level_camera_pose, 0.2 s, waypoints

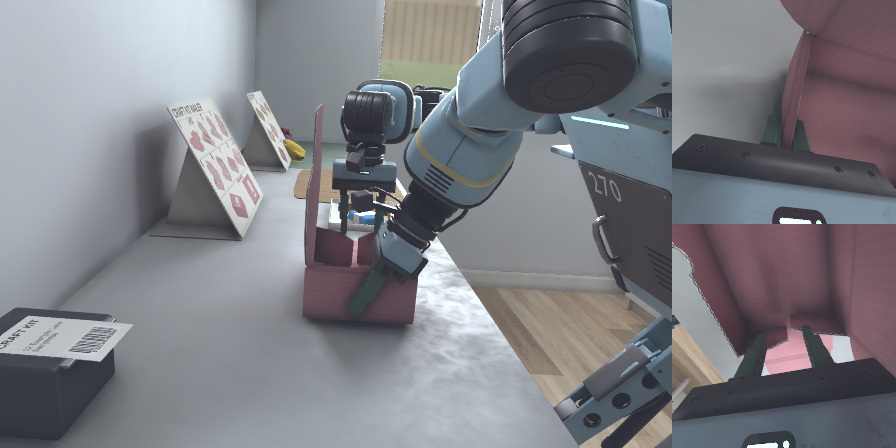R 62 263 929, 1 100 1, -100 1 2, 50. L 50 312 705, -50 87 0, 2 1 100, 9. Base. Camera 343, 2 27 96, 100 -6 0
R516566482501600501400501502050 L512578426450587500502501600009 B500500500

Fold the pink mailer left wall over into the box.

R516566482502600501400502502049 L512578426449586501502500600007
